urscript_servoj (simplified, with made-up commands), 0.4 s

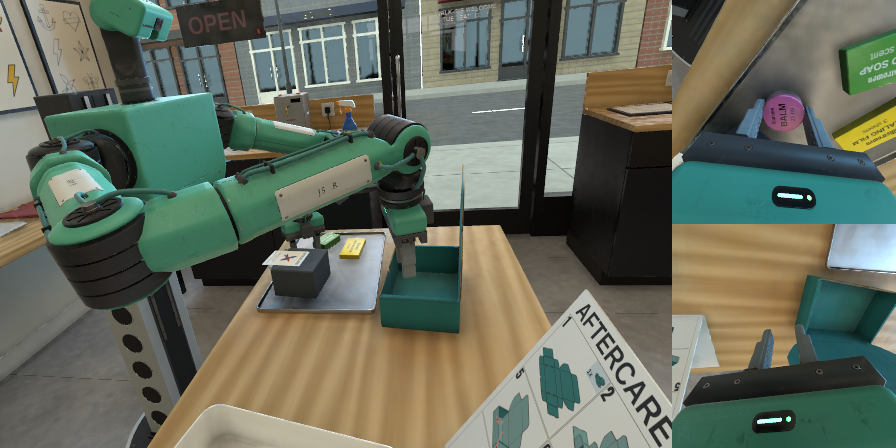R joints 85 40 -79 85 93 -91 26, 669 -216 204, 0 17 -98, -32 93 16, 31. L joints 65 42 -94 134 62 -88 41, 354 131 20, 0 0 -100, 78 62 0, 53. Torso joints 624. Base. Camera 738 -801 525, -27 88 -38, 96 25 -11
right: servoj([1.4907, 0.7028, -1.3751, 1.4859, 1.6161, -1.5806, 0.4532])
right: rq_move(184)
left: servoj([1.1303, 0.7282, -1.6355, 2.3342, 1.0820, -1.5433, 0.7218])
left: rq_move(131)
set_torso([0.624])
set_base([0.000, 0.000, 0.0000])

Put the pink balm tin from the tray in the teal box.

right: servoj([1.4916, 0.7030, -1.3747, 1.4857, 1.6168, -1.5816, 0.4530])
left: servoj([1.1727, 0.7255, -1.6155, 2.3440, 1.1653, -1.5620, 0.7256])
left: rq_move(142)
set_base([0.000, 0.000, 0.0001])
